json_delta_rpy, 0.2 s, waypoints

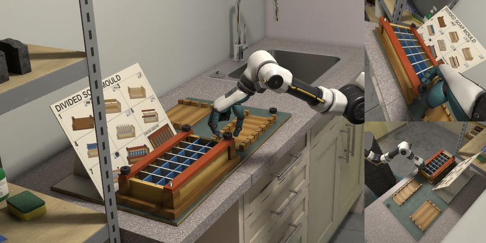R 572 -323 114, 0 -1 -100, 94 -35 1, 32, tips 16 23 124, 24 70 126, 7 70 125, -10 41 65, -22 40 58. Base. Camera 1198 1099 815, -30 -87 -39, -94 35 -6

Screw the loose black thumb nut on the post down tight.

{"arm": {"position": {"x": 0.0, "y": 0.5, "z": -0.1}, "rotation": {"roll": 0.4, "pitch": 0.2, "yaw": 30.0}, "thumb": {"thumb_x": -0.1, "thumb_y": 0.2, "thumb_z": 0.0}, "index": {"index_x": 0.0, "index_y": -0.5, "index_z": 0.0}, "middle": {"middle_x": 0.0, "middle_y": 0.1, "middle_z": 0.0}, "ring": {"ring_x": 0.0, "ring_y": 0.1, "ring_z": 0.2}, "little": {"little_x": 0.1, "little_y": 0.0, "little_z": 0.4}}, "base": {"forward": 0.0, "left": 0.1, "turn_left": 0.0}}
